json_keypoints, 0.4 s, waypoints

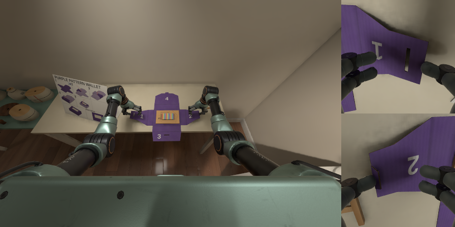R 590 -188 46, 0 19 -98, -1 98 19, 56, tips 0 -38 134, 12 35 135, -12 35 135. L 582 266 56, 1 -19 -98, -1 98 -19, 57, tips 0 39 134, 12 -35 135, -12 -35 135. Base. Head 0 57. Camera 125 0 765, 54 0 -84, 0 -100 0
{"right": {"points": [589.3, -210.9, 164.0, 590.1, -225.0, 39.0, 589.1, -150.9, 53.5], "thumb": [0.0, -37.6, 133.7], "index": [11.5, 35.0, 134.7], "middle": [-11.5, 34.9, 134.7]}, "left": {"points": [580.6, 288.4, 174.2, 581.1, 303.7, 49.2, 582.0, 228.4, 63.5], "thumb": [0.0, 38.7, 134.0], "index": [11.5, -35.1, 134.7], "middle": [-11.5, -35.1, 134.7]}, "base": [0.0, 0.0, 0.000], "head": [-0.001, 0.993]}

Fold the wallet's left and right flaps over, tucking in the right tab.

{"right": {"points": [589.2, -182.6, 194.6, 589.8, -201.9, 70.6, 588.9, -128.8, 81.2], "thumb": [0.0, -35.9, 133.7], "index": [11.5, 35.2, 134.8], "middle": [-11.5, 35.1, 134.8]}, "left": {"points": [581.4, 264.8, 211.0, 581.3, 274.7, 85.9, 581.8, 202.6, 102.0], "thumb": [0.0, 34.4, 133.0], "index": [11.5, -34.7, 134.9], "middle": [-11.5, -34.7, 134.9]}, "base": [-0.1, 0.0, 0.000]}
